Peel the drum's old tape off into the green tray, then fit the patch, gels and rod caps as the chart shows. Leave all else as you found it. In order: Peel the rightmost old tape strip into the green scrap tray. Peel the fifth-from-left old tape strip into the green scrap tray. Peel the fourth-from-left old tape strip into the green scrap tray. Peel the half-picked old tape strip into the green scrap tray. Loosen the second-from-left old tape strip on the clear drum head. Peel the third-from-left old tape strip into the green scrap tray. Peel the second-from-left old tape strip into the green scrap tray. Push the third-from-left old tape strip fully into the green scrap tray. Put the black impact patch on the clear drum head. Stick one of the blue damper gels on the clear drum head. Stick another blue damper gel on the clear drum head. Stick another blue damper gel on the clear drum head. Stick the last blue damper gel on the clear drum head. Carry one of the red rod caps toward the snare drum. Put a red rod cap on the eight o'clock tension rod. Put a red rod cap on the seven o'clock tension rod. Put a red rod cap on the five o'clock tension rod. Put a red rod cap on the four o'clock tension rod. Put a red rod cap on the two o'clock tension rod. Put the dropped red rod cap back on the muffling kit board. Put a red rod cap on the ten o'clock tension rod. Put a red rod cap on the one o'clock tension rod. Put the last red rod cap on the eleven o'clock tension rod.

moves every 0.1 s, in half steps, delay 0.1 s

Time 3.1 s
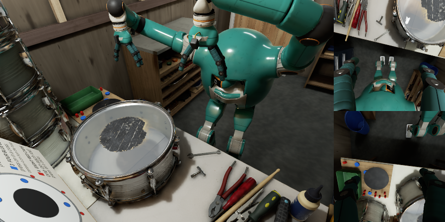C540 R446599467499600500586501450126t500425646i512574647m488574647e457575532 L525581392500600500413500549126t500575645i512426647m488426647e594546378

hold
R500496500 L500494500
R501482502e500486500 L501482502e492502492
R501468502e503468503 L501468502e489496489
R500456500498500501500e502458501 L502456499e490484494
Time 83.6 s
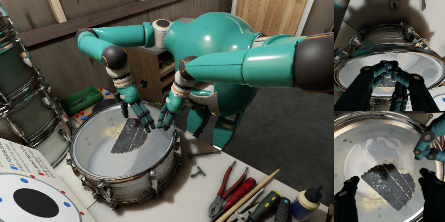C540 R467618376511599488572484433126t500424645i512574646m488574647e416564444 L491622372458591494502495400000t500498639i512510638m488502643e561543322

hold
R496512499t500502501
hold
R496518499
R496522499t500502501
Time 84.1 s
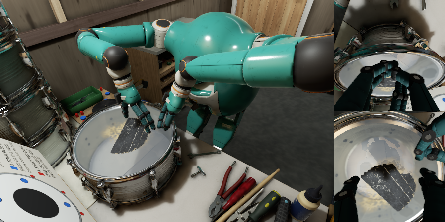C540 R467618376511599489573485433126t500424645i512574646m488574647e416564443 L491622372458591494502495400000t500498639i512510638m488502643e561543322

R496524499t500503502
R494524502
R494526502t500504502
Rt500504502
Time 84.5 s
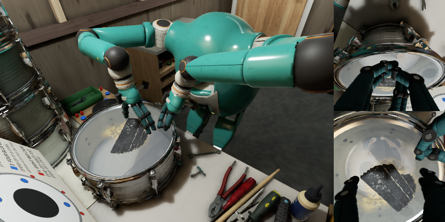C540 R467618376509599490573486433126t500423645i512574646m488574647e416564442 L491622372458590494502495400000t500498639i512510638m488502643e561543322

hold
R494526500t500505502
R499526496
R506526490
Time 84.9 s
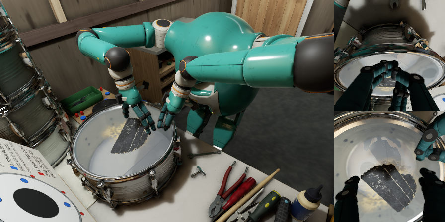C540 R467618376508599490573488432126t500423645i512574646m488574647e417564442 L491622372458590494502495400000t500498639i512510638m488502643e561543322

R509524487
R511524487t500510503
R514522484t500513505
R516522481t500517507
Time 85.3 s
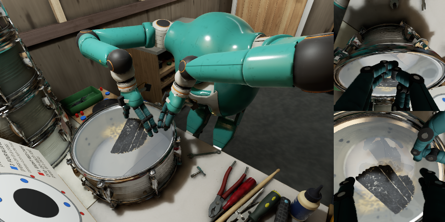C540 R469620374508599491573488432126t500415640i512574646m488574647e418565439 L491622372458591494502495400000t500498639i512510638m488502643e561543322

R518520481t500522509
R519520480t500526511
R521522478t500531512
R523520477t500536514
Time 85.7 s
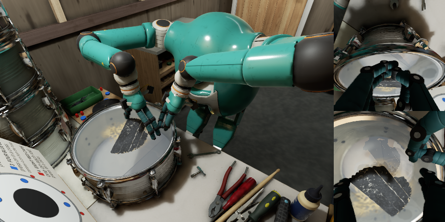C540 R471621372507599491573489432126t500407636i512574646m488574647e419566436 L491622372458591494502494400000t500498639i512510638m488502643e561543322

R524520475t500541516
R526522474t500545517
R527522472t500551518
R529522471t500556519
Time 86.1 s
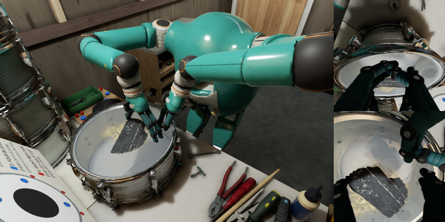C540 R473622370506600493573491432126t500404633i512574646m488574647e421566432 L491622372458591494502494400000t500498639i512510638m488502643e561543322

Rt500557519
R525520477
hold
hold
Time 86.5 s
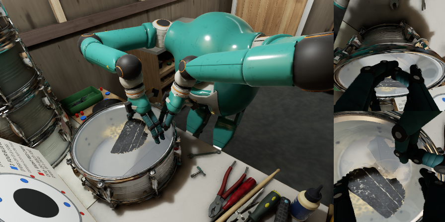C540 R475621369505600494573492432126t500406634i512574646m488574647e423566429 L491622372458591494502494400000t500498639i512510638m488502643e561543322

R519522480
R524522475
R527524472
R524524475
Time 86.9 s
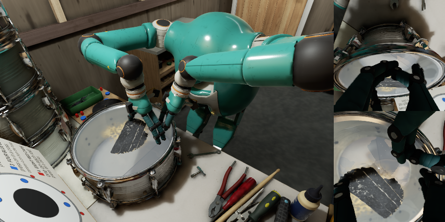C540 R476621368505600494573492432126t500407635i512574646m488574647e424566428 L491622372458591494502494400000t500498639i512510638m488502643e561543322

hold
Lt500483490
hold
R516524483
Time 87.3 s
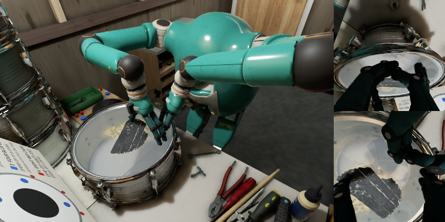C540 R477621367505600493573492432126t500407636i512574646m488574647e424566427 L491622372458591494502494400000t500498639i512511638m488502643e561543322

R518514483
R518504483t500554516
R519494480487498483500
R521486480
R513490488
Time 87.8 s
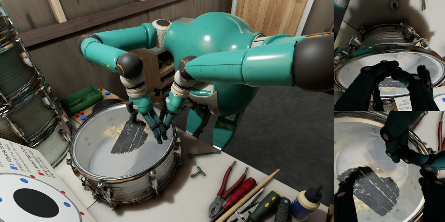C540 R478619366507599492573489432126t500424645i512574646m488574647e424565427 L491622372458591494502494400000t500498639i512511638m488502644e561543322

R504488493t500508502i500495500m500496500
R493486496494504493500t500481496i500488500m500488500
R484484500496508495500t500472494i500488500
R472486504499512496500t500480494i500489499m500490499
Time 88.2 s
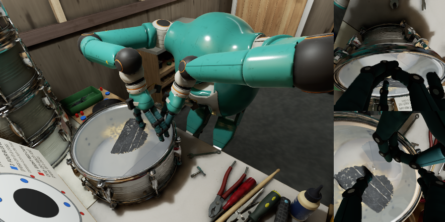C540 R479615364511599488572484432105t500446651i512568647m488569647e424564428 L491622372458591494502495400000t500498639i512510638m488502644e561543322

R464488504499516498500i500489500m500489500
R462490504500518500500i500488500m500489500
R464490506502518499500i500487500m500488500
R466492505502516499500i500488500m500489500
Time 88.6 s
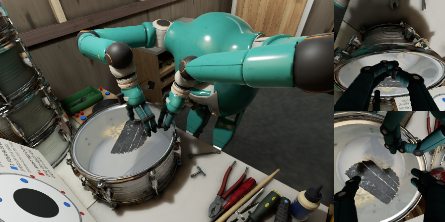C540 R471611366510598486562483424109t500426645i512552647m488553647e420563435 L491622372458591494502495400000t500498639i512510638m488502644e561543322

R471494502500514500500i500488500m500488500
R484496500i500495500m500495500
R493500498500502500500i500495500m500495500
Rt500508501
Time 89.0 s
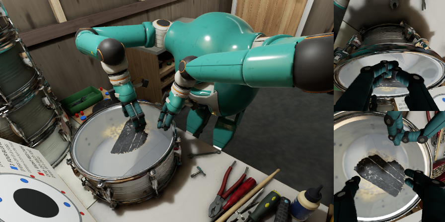C540 R467610367509598485556483419098t500426645i512540647m488542647e419562437 L491622372458591494502495400000t500498639i512510638m488502644e561543322

Rt500520503i500489499m500489499
Rt500512500i500499500m500497500
Rt500514499
R499502498t500514498
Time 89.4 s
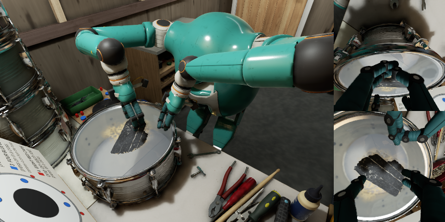C540 R467610367509598485556483419077t500441647i512534646m488535646e419562437 L491622372458591494502495400000t500498639i512510638m488502644e561543322

Rt500515499
hold
Rt500512499i500491499m500491499
Rt500502500i500501500m500501500
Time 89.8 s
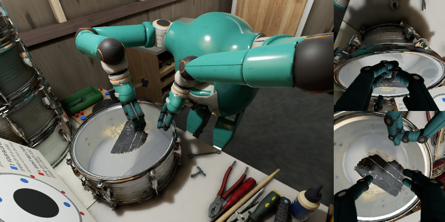C540 R467610367509598485556483419064t500456646i512537647m488537647e419562437 L491622372458591494502495400000t500498639i512510638m488502644e561543322

Rt500507500i500497500m500497500
R498504499t500498500i500507500m500507500
R499508504500496500500t500489500i500514500m500514500
R499510511500490500500t500480500i500522500m500522500
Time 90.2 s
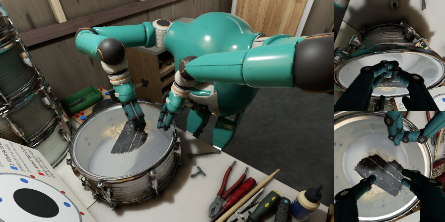C540 R467610367509598485556483419059t500461645i512537646m488537647e419562438 L491622372458591494502495400000t500498639i512510638m488502644e561543322

R499514519500484500500t500473500i500525500m500525500
R499520527500480500500t500473500i500527500m500527500
R501520525502480499500
R499518519502484499500t500492499m500510499
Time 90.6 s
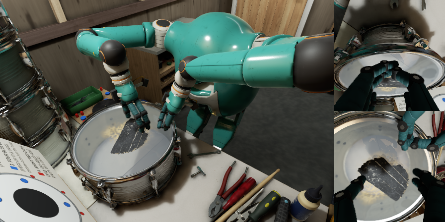C540 R467613371511598486564483426113t500433646i512564647m488564647e417564440 L491622372458591494502495400000t500498639i512510638m488502644e561543322

R499520511t500498500e494504510
R499522504500496500500e496504507
R498522501
R498520499
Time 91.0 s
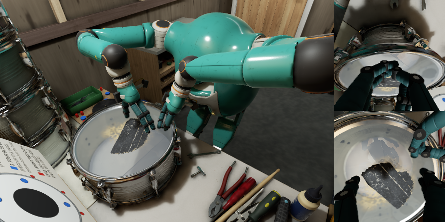C540 R468617375512599487570483431126t500425646i512574647m488574647e416565443 L491622372458591494502495400000t500498639i512510638m488502644e561543322

R498516499
R498516499t500501500
hold
Rt500502500
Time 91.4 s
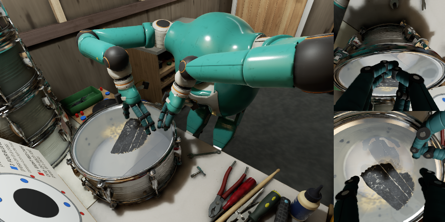C540 R468618375510599488571485431126t500424645i512574647m488574646e417566442 L491622372458591494502495400000t500498639i512510638m488502644e561543322

R496514501
R496518501
R498522499
R498526499t500502501
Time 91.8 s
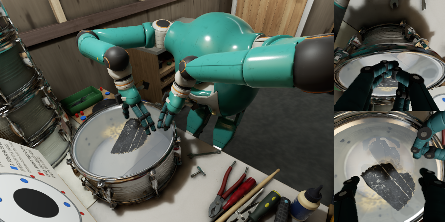C540 R468618375510599489571485431126t500424645i512574647m488574646e417566442 L491622372458591494502495400000t500498639i512510638m488502644e561543322

hold
R494526502
Rt500504502
hold
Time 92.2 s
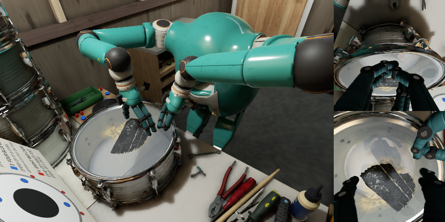C540 R468618374508599490571487431126t500423644i512574647m488574646e417566440 L491622372458590494502495400000t500498639i512510638m488502644e561543322

R496526499t500504502
R501526496
R506526490t500505503
R511526487
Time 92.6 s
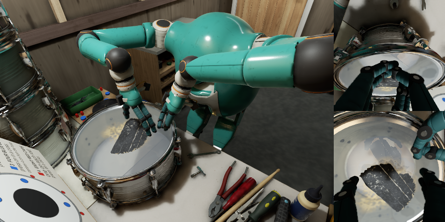C540 R468619374508599490571488431126t500422644i512574647m488574646e418566439 L491622372458590494502495400000t500498639i512510638m488502644e561543322

R512524484t500510504
R512522484493502489500t500514506
R516522481t500518507
R518522481t500522509
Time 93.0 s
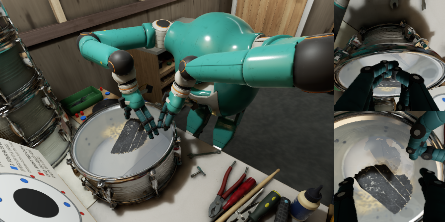C540 R470620372508599491571488430126t500413640i512574647m488574646e419566436 L491622372458591494502495400000t500498639i512510638m488502644e561543322

R521522478t500527511
R522520475t500532513
R524520475t500537515
R524522475t500541516
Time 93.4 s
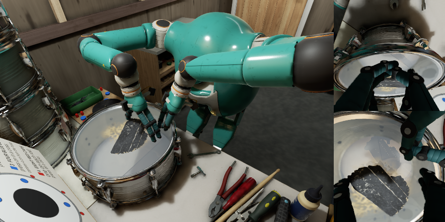C540 R473621369507599492571489430126t500407635i512574647m488574646e421567432 L491622372458591494502494400000t500498639i512510638m488502644e561543322

R526522474t500547518
R525520477t500552519
Rt500555519
Rt500557519
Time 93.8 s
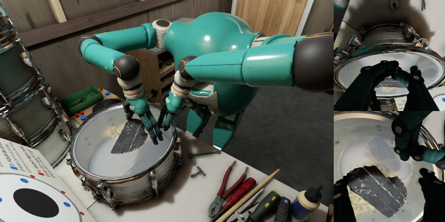C540 R474622368505600493571491430126t500405634i512574647m488574646e423567430 L491622372458591494502494400000t500497639i512511638m488502644e561543322

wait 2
Lt500484491i500505498m500515491
Lt500485492i500504499m500515492
Lm500514492
Lt500486492
R524520475 Lt500487493i500503500m500514493
R529522471 Lt500486493
R531524469 Lt500486492m500514492
R535522468t500558519 Lt500487493m500514492
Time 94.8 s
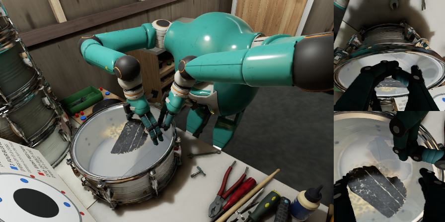C540 R474622368505600494570492429126t500404633i512574647m488574646e423567429 L491622372458591494502494400000t500498639i512511638m488501644e561543322

hold
Rt500560520 Lt500485492i500504499m500515492
Rt500559519
Lt500486492
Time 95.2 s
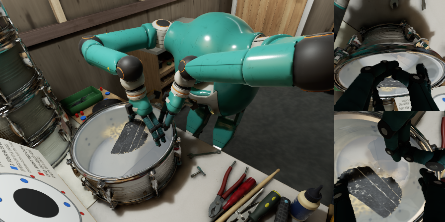C540 R477621366505600493571492430126t500406635i512574647m488574647e425567427 L491622372458591494502495400000t500497639i512511638m488501644e561543322

L504534499t500488494i500502501m500513493
Li500502500
hold
R514528484 Lt500489495i500501501m500512494
R516520483 Lt500490495
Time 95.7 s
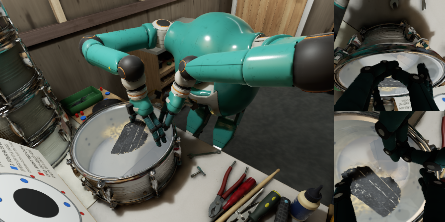C540 R477621366504600494571493430126t500411638i512574647m488574647e425567426 L491622372458591494502494400000t500497639i512510638m488501644e561543322

R518510483 Lm500511494
R518500481 L503534497
R514496484 Lt500488494i500502501m500513493
R511492487 Lt500486492i500504499m500515491
